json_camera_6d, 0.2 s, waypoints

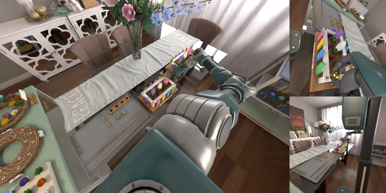R 253 -134 769, 1 50 87, -98 18 -10, 16, tips 15 31 124, 25 62 126, 6 63 125, -10 43 56, -22 42 51. Base. Head -46 60. Camera 755, 0 -49 -87
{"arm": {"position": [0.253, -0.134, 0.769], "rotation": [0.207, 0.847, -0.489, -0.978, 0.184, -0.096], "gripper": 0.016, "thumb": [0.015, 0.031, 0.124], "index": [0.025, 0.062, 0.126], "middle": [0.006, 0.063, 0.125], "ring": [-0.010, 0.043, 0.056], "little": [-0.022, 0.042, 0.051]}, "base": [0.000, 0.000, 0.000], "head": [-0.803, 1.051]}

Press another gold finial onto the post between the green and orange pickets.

{"arm": {"position": [0.254, -0.126, 0.780], "rotation": [0.206, 0.848, -0.488, -0.978, 0.185, -0.093], "gripper": 0.001, "thumb": [0.017, 0.046, 0.120], "index": [0.023, 0.053, 0.123], "middle": [0.006, 0.057, 0.123], "ring": [-0.010, 0.043, 0.055], "little": [-0.021, 0.041, 0.051]}, "base": [0.000, 0.000, 0.000], "head": [-0.803, 1.051]}
